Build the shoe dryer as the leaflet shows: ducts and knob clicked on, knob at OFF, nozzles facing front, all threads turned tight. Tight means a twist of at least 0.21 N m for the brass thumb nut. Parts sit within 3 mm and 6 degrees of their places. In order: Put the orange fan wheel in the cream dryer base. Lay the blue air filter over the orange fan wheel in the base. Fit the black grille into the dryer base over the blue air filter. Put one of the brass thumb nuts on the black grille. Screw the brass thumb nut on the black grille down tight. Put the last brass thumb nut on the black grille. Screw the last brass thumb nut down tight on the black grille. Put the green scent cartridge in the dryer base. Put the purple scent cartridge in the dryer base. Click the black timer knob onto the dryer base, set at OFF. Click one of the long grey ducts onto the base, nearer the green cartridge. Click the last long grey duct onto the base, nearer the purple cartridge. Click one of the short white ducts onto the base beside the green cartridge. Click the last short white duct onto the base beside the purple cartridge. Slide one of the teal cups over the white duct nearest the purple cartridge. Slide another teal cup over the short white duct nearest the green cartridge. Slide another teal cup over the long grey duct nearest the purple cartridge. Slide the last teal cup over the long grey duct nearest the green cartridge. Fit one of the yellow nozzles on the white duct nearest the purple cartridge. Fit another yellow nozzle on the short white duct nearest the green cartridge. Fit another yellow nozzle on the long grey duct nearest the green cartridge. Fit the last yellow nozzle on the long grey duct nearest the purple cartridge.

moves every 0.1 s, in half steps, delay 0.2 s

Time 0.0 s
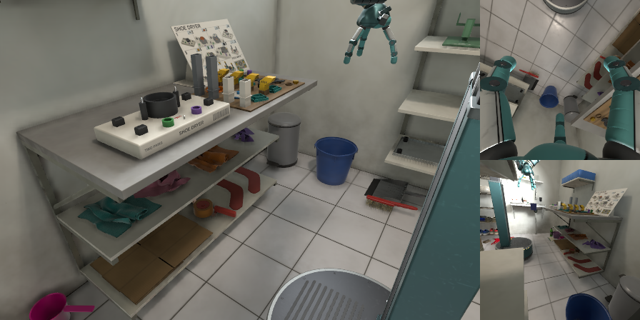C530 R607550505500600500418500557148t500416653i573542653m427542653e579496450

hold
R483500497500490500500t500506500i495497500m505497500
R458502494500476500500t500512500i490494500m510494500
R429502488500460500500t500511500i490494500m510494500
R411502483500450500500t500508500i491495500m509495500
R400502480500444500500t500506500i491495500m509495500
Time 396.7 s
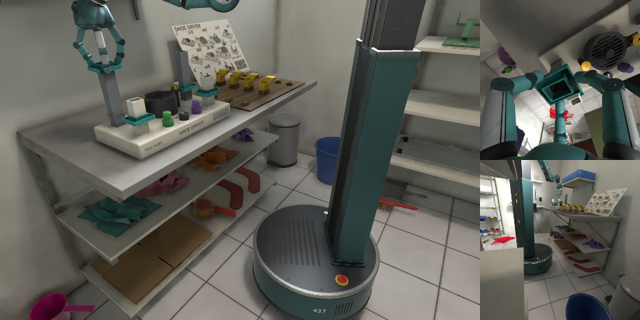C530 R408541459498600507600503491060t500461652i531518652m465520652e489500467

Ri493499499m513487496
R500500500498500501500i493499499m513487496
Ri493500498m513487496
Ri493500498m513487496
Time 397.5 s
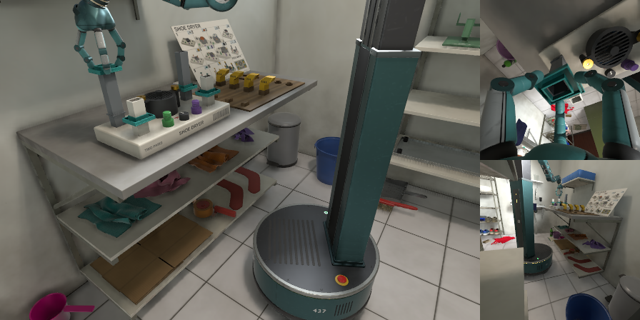C530 R408543459499600500600501491060t500461652i531518652m465520652e489500470

R500564500i493500499m513487496
R500562500i493500499m513487496
R500560500i493500499m513487496
R500550500i493500499m513487496
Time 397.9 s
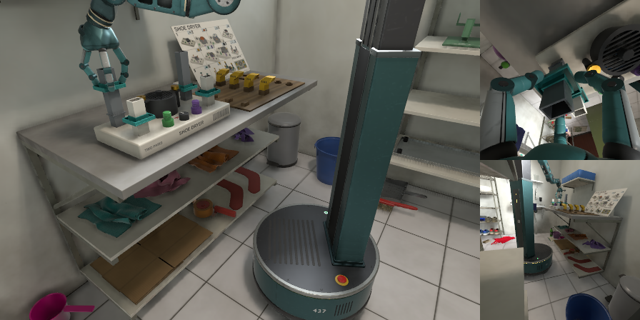C530 R408556459500600500600500491060t500461652i531518652m465520652e490502470

R500536500i493500499m513487496
R500518500i493500498m513487495
Ri493500498m513487495
Ri493500498m512487495
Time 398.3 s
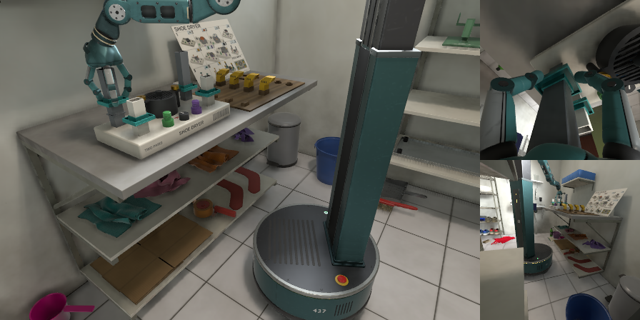C530 R408566459500600500600500491060t500461652i531518652m465520652e490501470

Ri494500499m512487496
Ri494500499m512487496
Ri494500499m512486496
Rt500506498i497500499m506493498
Rt500499500i499500500m501500500
Ri501500500m499500500
Rt500499500i502501500m499501500
Rt500499500i502501500m499501500
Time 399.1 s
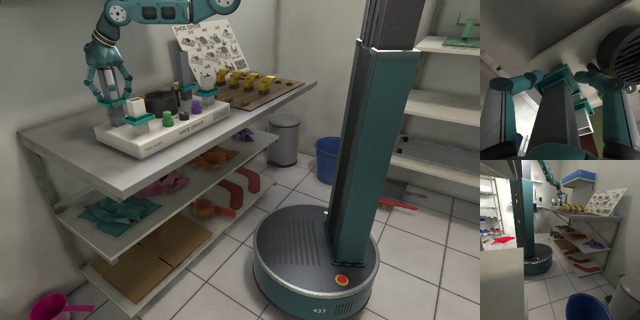C530 R408566459500600500600500491063t500459652i531518652m464521652e490502470

Rt500498500i503502500m498501500
Rt500494500i508504500m494503500
Rm495503500
Rt500497500m498501500
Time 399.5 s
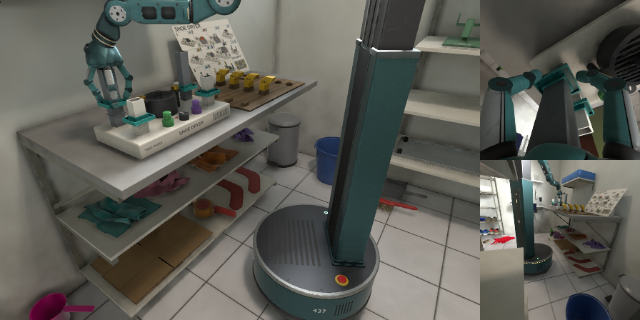C530 R408566459500600500600500491068t500457652i534520652m462522652e490502470

hold
hold
hold
R500476500t500506500i495497500m505497500
R498448501t500511500i491495500m509495500
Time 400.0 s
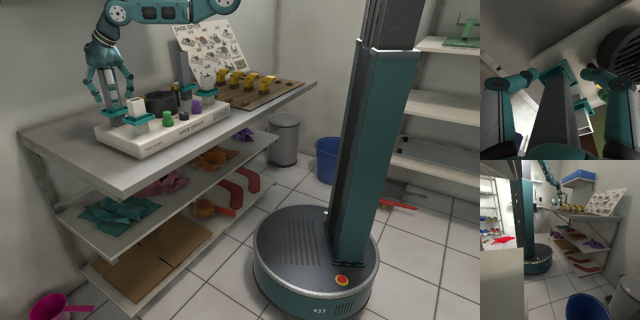C530 R408566459500600500600500491077t500453652i540523652m458524652e490502470

R498422501t500501500i498499500m502499500
R503408503500502500500t500505499i493496499m507496499
R517394510500506500500t500504500i497498500m503498500
R537394521498512501500m504498500
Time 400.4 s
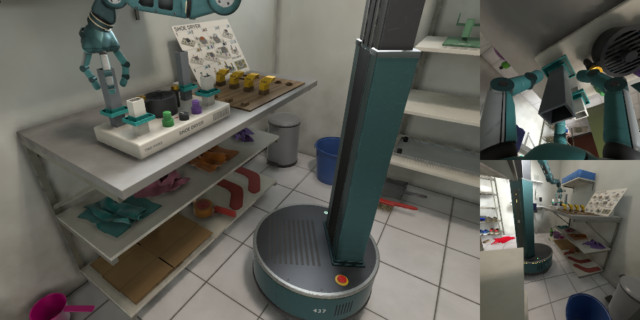C530 R408553459499600500600501491065t500459652i535520652m464521652e490502470

R569434539495520504500t500501500i498499500m502499500
R596482555493528506500t500501500i500500501m500500501
R611512565491534506500t500503500i498499500m502499500
R616524568492536508500t500507498i493496498m508496498
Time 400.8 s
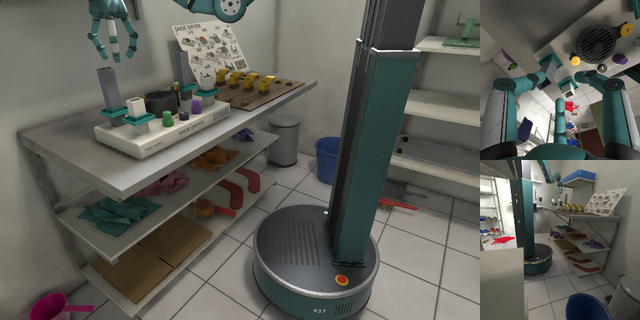C530 R415536463496600498598503483056t500464652i531518652m468519652e494507472

R618530567494536508500t500499500i501500500m501499500
R618530567494536508500
R618528567494536510500i504502501
R618530567496536509500
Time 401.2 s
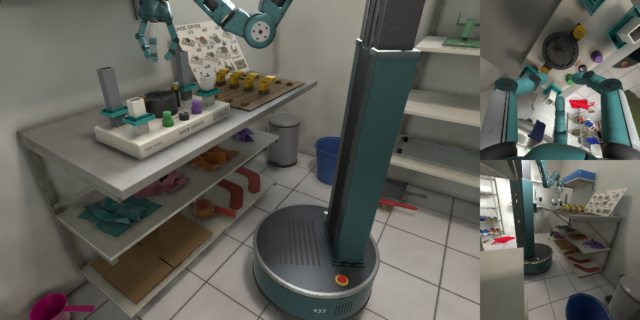C530 R442541479487599494589509455050t500467652i528516652m471517652e514524478

R618530569496536509500
R618528569497536511500
R618528567499536511500
R617530566501536510500
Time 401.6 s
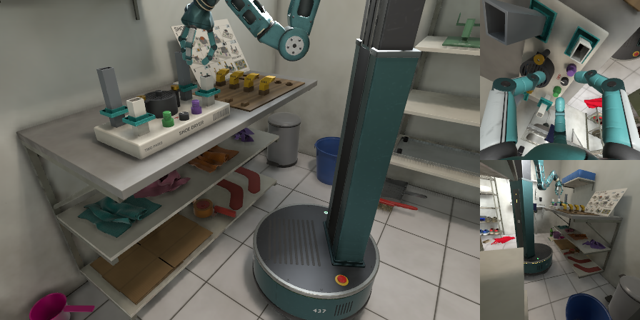C530 R467546493477597495573514433055t500464652i531518652m469518652e540534483

R613528567497538497500
R609526566492540479500
R604526569484540471500
R600528572479538475500
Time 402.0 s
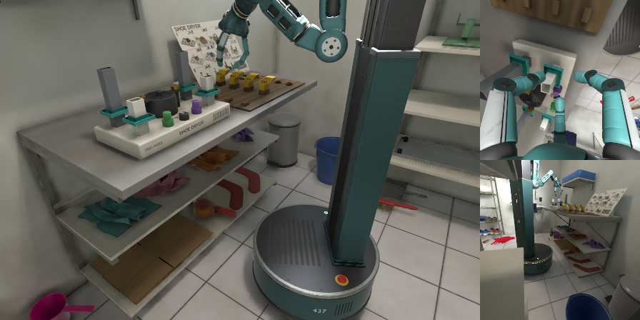C530 R492552508474596499552513416055t500464652i531518652m469518652e568535481

R590526571483530492500
R579524563492524510500
R570522558504522522500
R560520552519522530500
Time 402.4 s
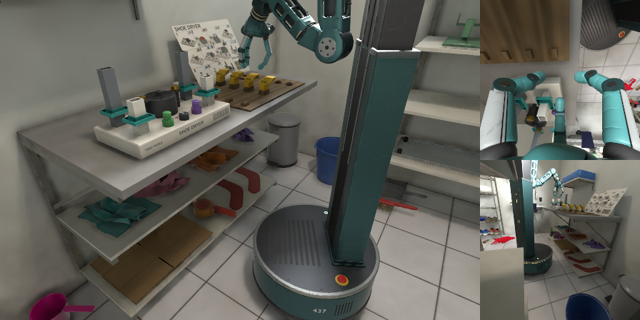C530 R512557522482598491530497405055t500464652i531518652m469518652e569535474

R553520552531526531500
R551522559538534527500
R551526567537538521500
R554534578529542515500
